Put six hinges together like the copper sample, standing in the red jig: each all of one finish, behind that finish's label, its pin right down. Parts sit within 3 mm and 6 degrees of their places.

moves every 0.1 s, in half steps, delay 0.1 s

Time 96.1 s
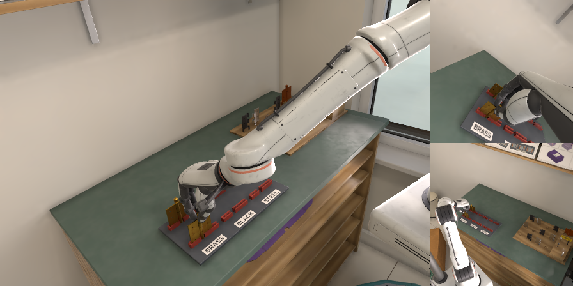C531 R471645397491599511431486571000t523559676i533579678m508579677r486561580l469560572e590531385

R502496500t500512496
Rt500506498i499497499m500498499r500499502l501499502
Rt499494500i500505500m500505500r500499505l501498505
Rt499486500i500509500m501509500r500495510l502496509
Rt499485501i500510501m501509501r500497511l501497509
R502496500i500507501m501507501
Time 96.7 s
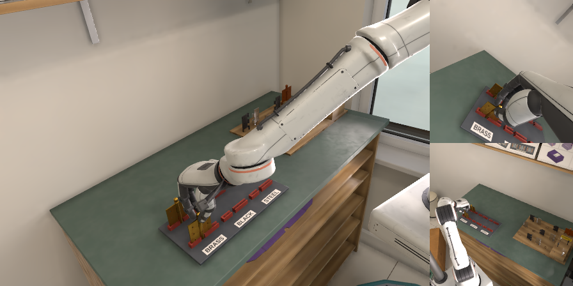C531 R471645397491599511431486571008t522554676i533583678m509583677r486559585l470557577e590531385

R502484500t500496500i500502500m500502500r500500503
R504470501r500500502l500500502
R506466508
R507472520
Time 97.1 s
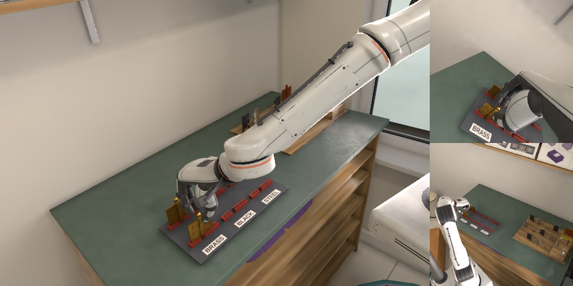C531 R471641397491599511431486571024t522544676i533589678m509589678r486557593l470555584e591530385

R514482543
R521492565499500498500
R526498585
R529498596498500500500
